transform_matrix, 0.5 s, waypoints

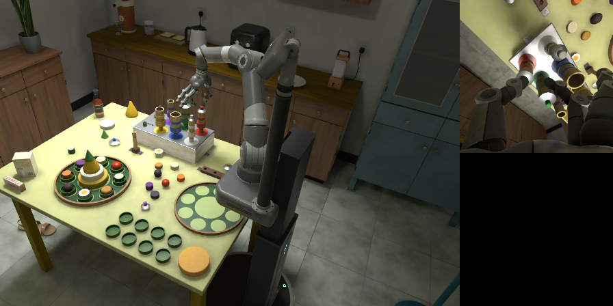R 572 -354 1170, 4 4 -100, 61 79 6, 30, tips 0 -28 176, 30 115 164, 0 26 178, -30 116 164. Base. Camera -352 1101 2133, 35 -72 -60, -87 -49 8
matrix: -0.788 0.614 0.036 0.572 0.615 0.787 0.045 -0.354 -0.001 0.058 -0.998 1.170; gripper: 0.030; thumb: 0.000 -0.028 0.176; index: 0.030 0.115 0.164; middle: 0.000 0.026 0.178; ring: -0.030 0.116 0.164
base: 0.000 0.000 0.000

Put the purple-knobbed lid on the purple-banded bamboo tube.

matrix: -0.811 0.585 0.010 0.555 0.584 0.809 0.069 -0.194 0.032 0.062 -0.998 1.159; thumb: 0.000 -0.029 0.176; index: 0.030 0.124 0.158; ring: -0.030 0.125 0.157
